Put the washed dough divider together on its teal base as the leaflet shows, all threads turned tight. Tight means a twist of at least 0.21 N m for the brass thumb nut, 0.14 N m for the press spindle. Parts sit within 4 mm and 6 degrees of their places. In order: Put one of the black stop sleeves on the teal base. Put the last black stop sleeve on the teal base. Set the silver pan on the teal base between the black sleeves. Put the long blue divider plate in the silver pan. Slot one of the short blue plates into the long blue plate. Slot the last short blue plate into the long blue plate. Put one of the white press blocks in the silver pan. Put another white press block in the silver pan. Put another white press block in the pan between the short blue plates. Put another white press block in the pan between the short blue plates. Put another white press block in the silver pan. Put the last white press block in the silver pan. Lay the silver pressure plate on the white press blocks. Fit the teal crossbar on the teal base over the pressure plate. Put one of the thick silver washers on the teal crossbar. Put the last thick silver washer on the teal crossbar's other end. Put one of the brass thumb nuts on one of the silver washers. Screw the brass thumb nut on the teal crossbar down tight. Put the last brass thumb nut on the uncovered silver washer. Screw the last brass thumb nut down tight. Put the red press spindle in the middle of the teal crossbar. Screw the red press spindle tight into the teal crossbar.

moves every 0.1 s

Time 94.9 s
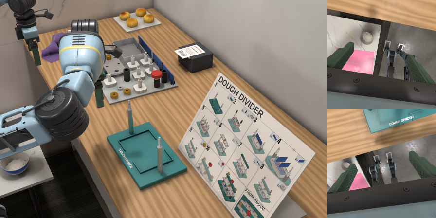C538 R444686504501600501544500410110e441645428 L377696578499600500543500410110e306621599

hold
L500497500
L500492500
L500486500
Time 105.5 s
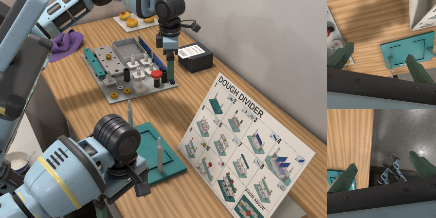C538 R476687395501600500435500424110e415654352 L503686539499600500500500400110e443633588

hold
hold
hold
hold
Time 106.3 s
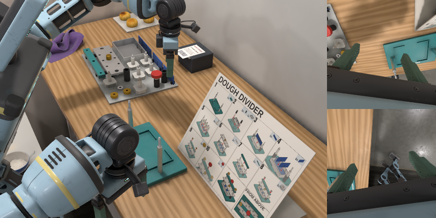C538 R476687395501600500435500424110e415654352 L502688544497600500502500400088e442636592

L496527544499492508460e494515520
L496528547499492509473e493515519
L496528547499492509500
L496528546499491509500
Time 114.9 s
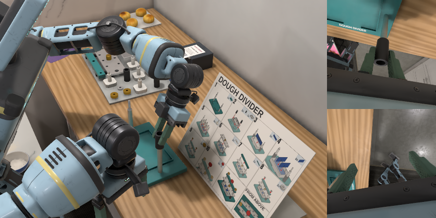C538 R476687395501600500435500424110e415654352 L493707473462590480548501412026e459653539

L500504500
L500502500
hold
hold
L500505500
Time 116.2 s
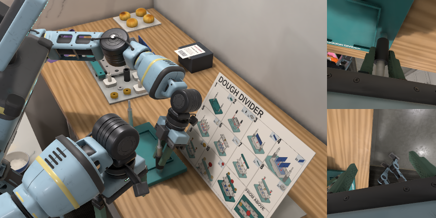C538 R476687395501600500435500424110e415654352 L492728473461590480547501412026e460664538

L500516500
L500511500
L500507500
L500503500
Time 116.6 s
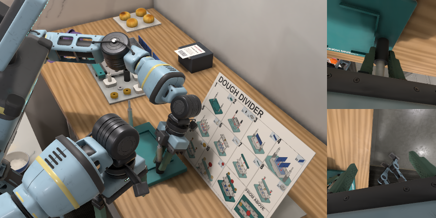C538 R476687395501600500435500424110e415654352 L492733473462590480548501412026e460667538

hold
hold
L500500500500500500513
hold
hold
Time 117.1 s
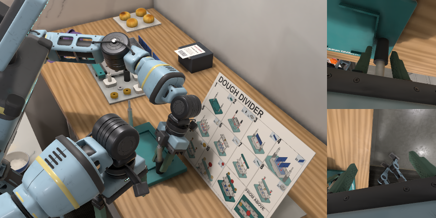C538 R476687395501600500435500424110e415654352 L492733473462590480548501412039e460667538

hold
L500496500
L500488500
L500475500
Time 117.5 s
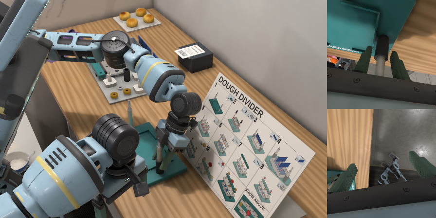C538 R476687395501600500435500424110e415654352 L492730473461590480547501412039e460666538

L500462500e498476502
L501452500e497473501
L500448500e497473499
L500448502e495475500
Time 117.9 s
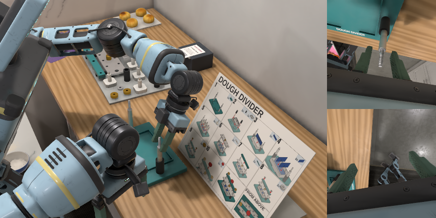C538 R476687395501600500435500424110e415654352 L493709473462590480548501412039e459655539

L499450504e495476501
L497463513500499501500e495479514
L494479525500498500500
L491495538500497500500
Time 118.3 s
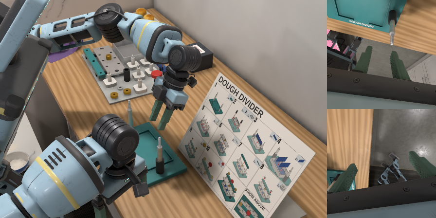C538 R476687394501600500435500424110e415654352 L491696481463590479549501413039e458646545

L488505546500496500500
L487510550500495500500e493494558
L486512551500495501500e488495556
L486512551500495501500e485499554
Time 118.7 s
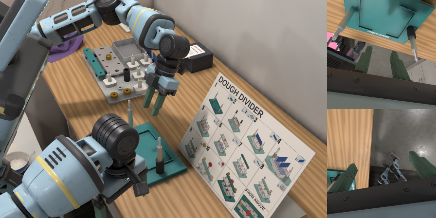C538 R476687395501600500435500424110e415654352 L485700502464590476556501417039e454643570

L487512551500495500500e483502551
L487511551500495500500e481502547
L486512551501496501500
L487511551501496500500
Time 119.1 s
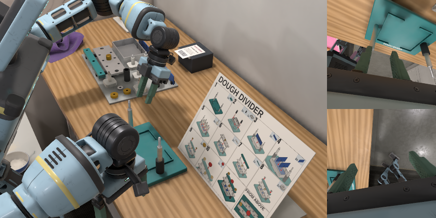C538 R476687395501600500435500424110e415654352 L479705524466590474561501421039e446644592

L487512551500495500500
L487512551500495500500e471507539
L487512552501495500500e470507535
L486511551501496500500e469510533
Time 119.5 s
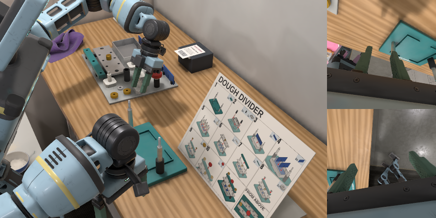C538 R476687395501600500435500424110e415654352 L473710547468591472567500426039e433648609

L486512550500496501500e468514531
L487512551500495501500e467513528
L487512551501495500500e467519526
L487511551501495500500e466522524
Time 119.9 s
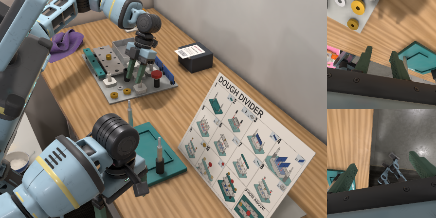C538 R476687395501600500435500424110e415654352 L467715568470590469572500431039e418655622

L487513551501495500500e467520520
L487512551500496500500e468514516
L487512551500496500500
L487511550501495500500
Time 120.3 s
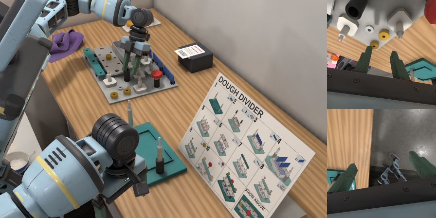C538 R476687395501600500435500424110e415654352 L462720590473590467577500436039e404662629

L487511548501495500500
L489510540501496500500
L493507528
L497503515500499500500
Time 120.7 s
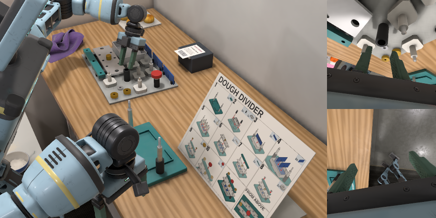C538 R476687395501600500435500424110e415654352 L458724605474591466580500440039e395667632

L499501506
hold
hold
hold
L500504499
